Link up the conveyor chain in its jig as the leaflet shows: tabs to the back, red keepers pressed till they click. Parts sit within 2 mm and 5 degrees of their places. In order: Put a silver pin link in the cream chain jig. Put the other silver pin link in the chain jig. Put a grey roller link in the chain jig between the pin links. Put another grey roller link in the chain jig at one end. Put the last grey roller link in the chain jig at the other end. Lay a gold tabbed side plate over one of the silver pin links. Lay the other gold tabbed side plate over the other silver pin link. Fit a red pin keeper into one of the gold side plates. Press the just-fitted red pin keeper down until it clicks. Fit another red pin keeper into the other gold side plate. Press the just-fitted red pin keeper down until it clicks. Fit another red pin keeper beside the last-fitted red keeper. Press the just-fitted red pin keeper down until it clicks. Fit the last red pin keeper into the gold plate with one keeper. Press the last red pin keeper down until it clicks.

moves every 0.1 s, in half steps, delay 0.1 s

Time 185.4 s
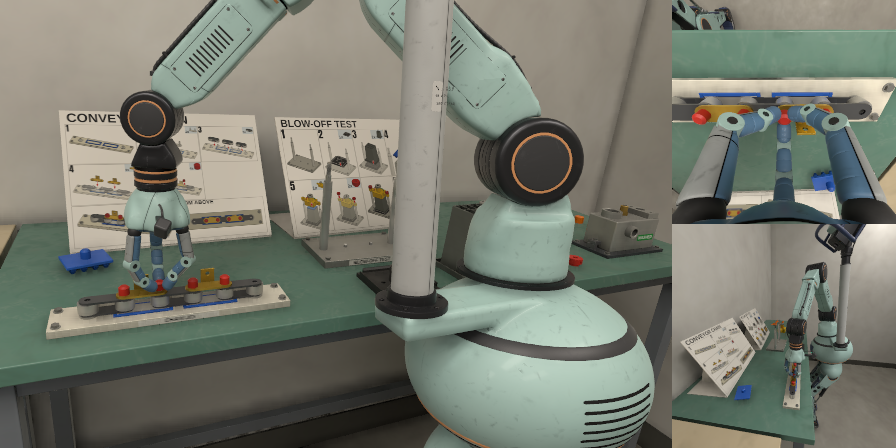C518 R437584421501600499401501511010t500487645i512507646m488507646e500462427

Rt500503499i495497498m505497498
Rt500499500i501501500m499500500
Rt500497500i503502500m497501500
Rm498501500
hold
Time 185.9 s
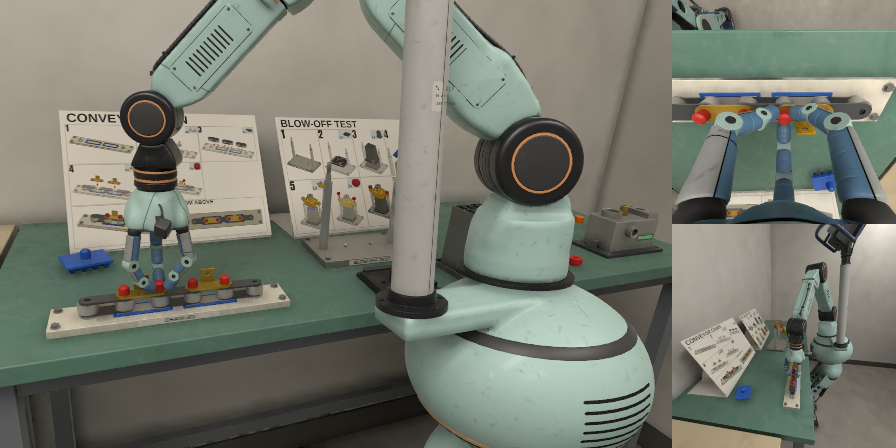C518 R437584421500600499401501511016t500485646i514508646m486508646e500462427

R500498500t500499500m499501500
R500492500t500498500i501501500
R499484502502500501500t500497501i502501501m498501501
R499480502
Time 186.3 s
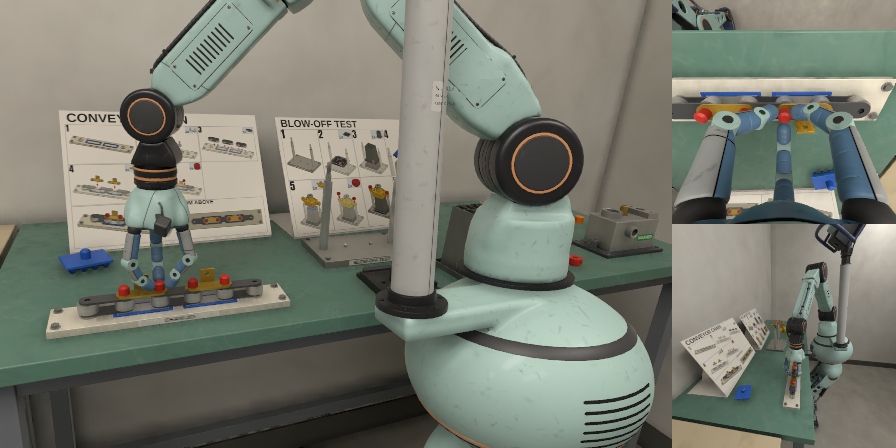C518 R437582422500600500401500511019t500483646i515509646m485509646e501461427

R499482502
hold
hold
R500500500
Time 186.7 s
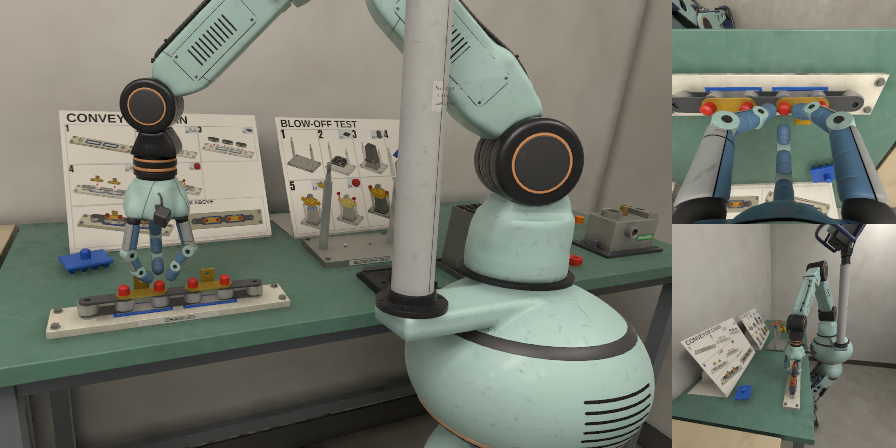C518 R437580422500600500401500511021t500481647i516510647m484509647e502460427

hold
Rt500505500i496497500m505497500
hold
Rt500505500i495497500m505497500
Rt500505500i495497500m506497500
Rt500505500i495497500m505497500
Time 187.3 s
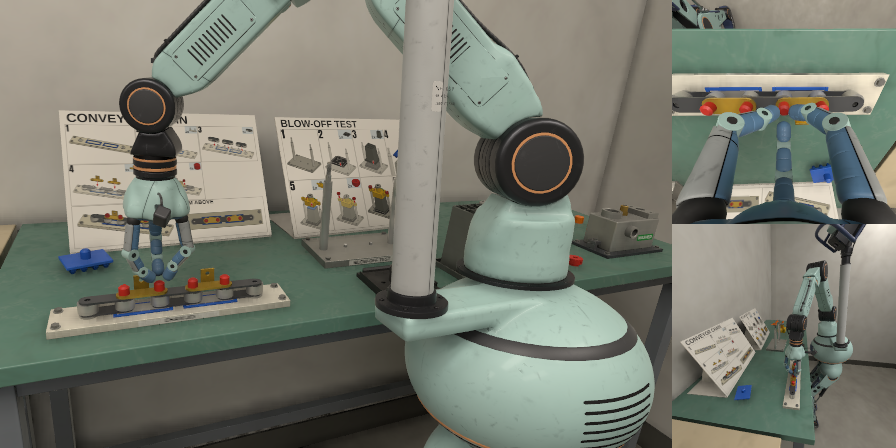C518 R437580422500600500401500511011t500487647i512507647m489506647e502460427

Rt500505500i495497500m506497500
Rt500505500i495497500m505497499
Rm502499499
Rt500508496i490495494m511494494
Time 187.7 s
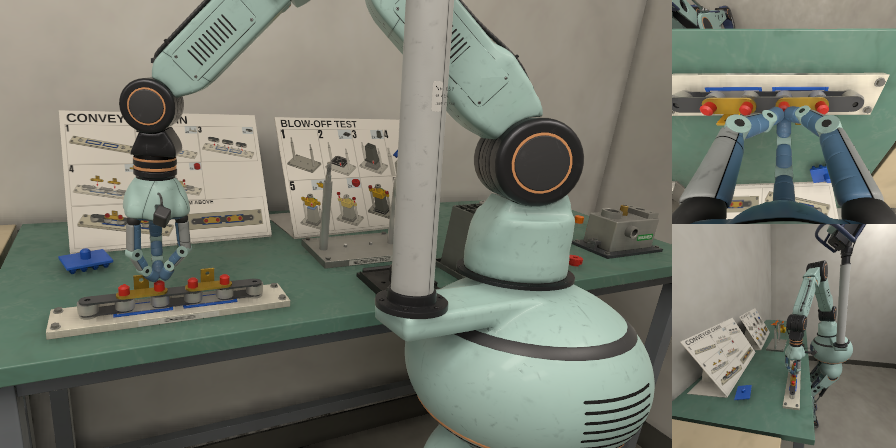C518 R437580422500600500401500511000t500492647i507504648m493504648e502460427

R500504500t500505497i493496496m508496496
R500510500
R500512500
R500512500i494497497
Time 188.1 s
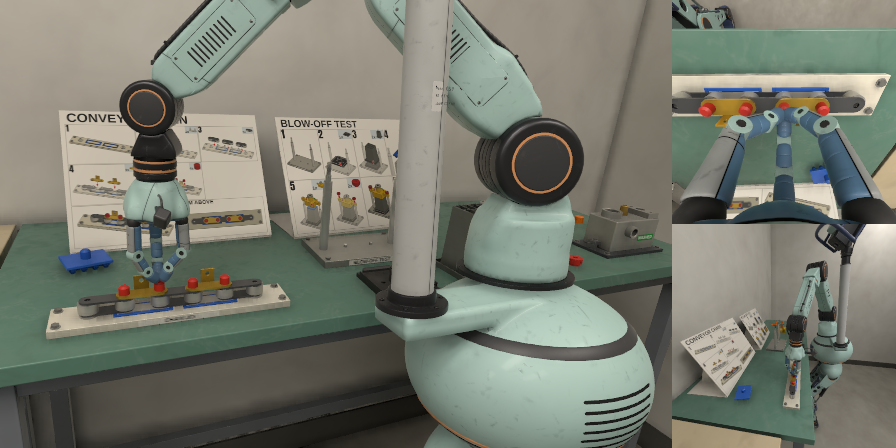C518 R437581422500600500401500511000t500493647i507504647m494504648e502460427

R500516500t500505498
R500518500t500507497i491495495m510494495
hold
hold
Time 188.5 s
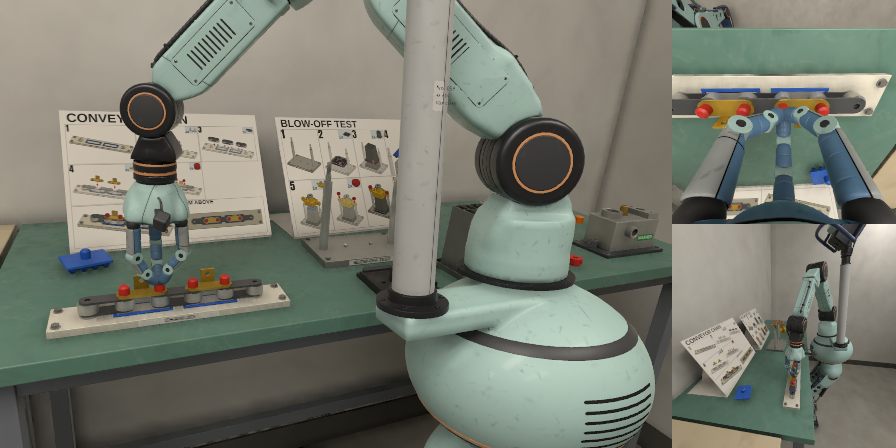C518 R436582422499600500401499511000t500492647i507503647m494503647e501461427

R502510501t500506497i493497496m508496495
R503502500t500498498i500501498m500501497
R502500501t500490499i508506499m492506499
R500498500t500488500i510507500m489507500
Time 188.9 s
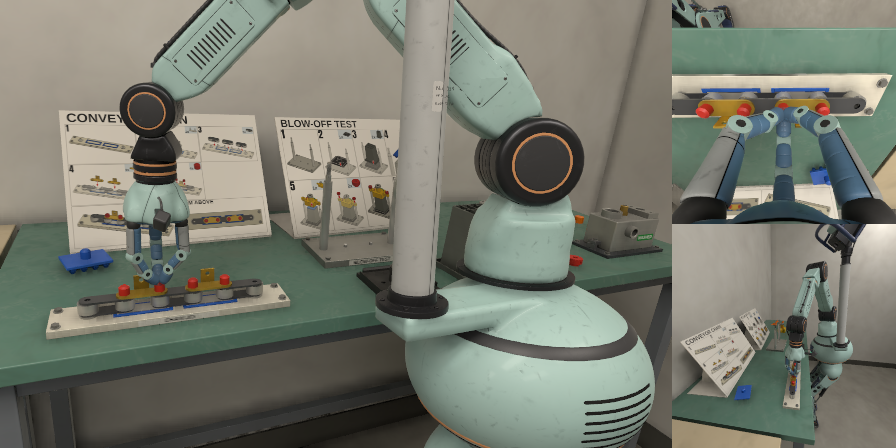C518 R437582422500600500401500511001t500491646i507504646m493504646e502461427

R500500500i509506501
R500504500
R500508500
R498512499
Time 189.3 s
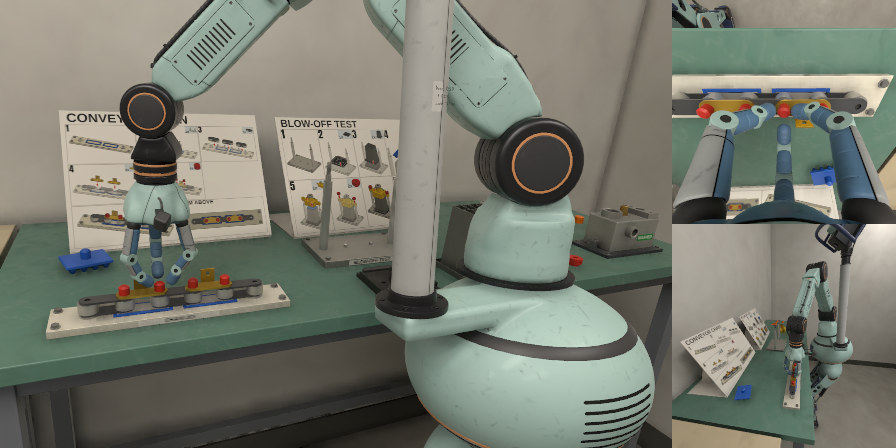C518 R437582422500600500401500511023t500480647i517510647m483510647e501461427

R500512500
R500510500
R500506500
hold
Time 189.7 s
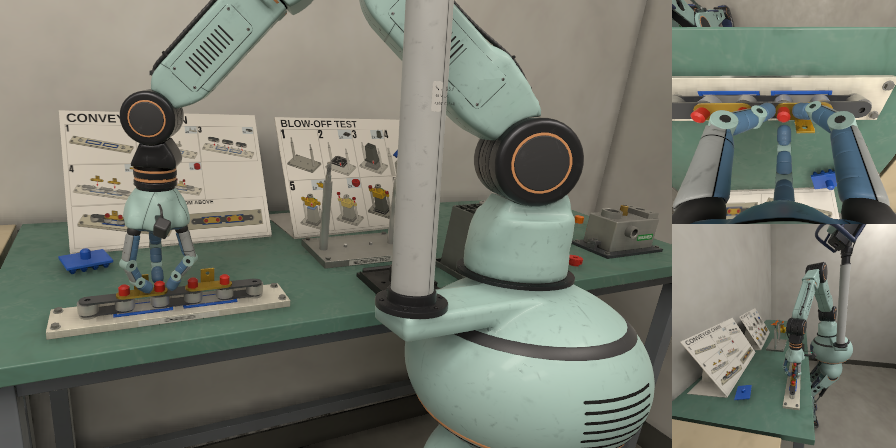C518 R437584422500600500401500511024t500480647i517510647m483510647e500462427

hold
Rt500505500i496497500m505497500
hold
Rt500505500i495497500m505497500
Rt500505500i495497500m505497500
